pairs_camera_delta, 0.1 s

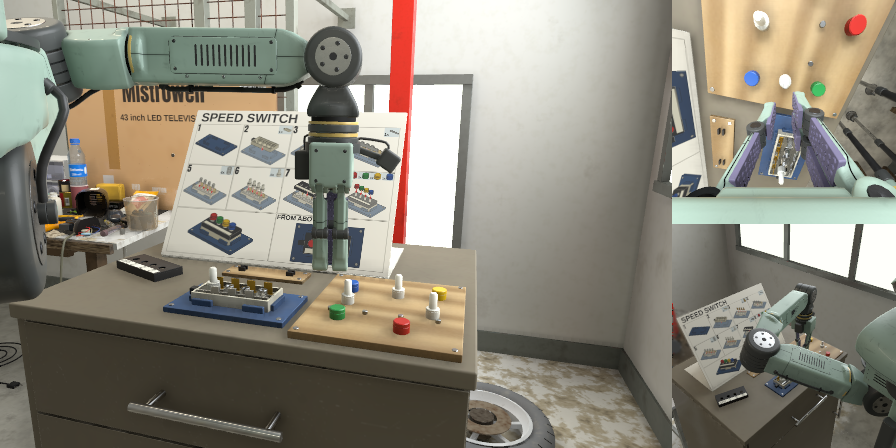R -7 40 635, -2 98 22, -6 22 -97, 19. Base. Camera 246, 1 -98 -22

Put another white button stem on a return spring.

position x=+17 y=+1 z=-1 rotation rx=+0.2 ry=+0.1 rz=-0.4 | base forward=+0 left=+0 turn_left=+0.0
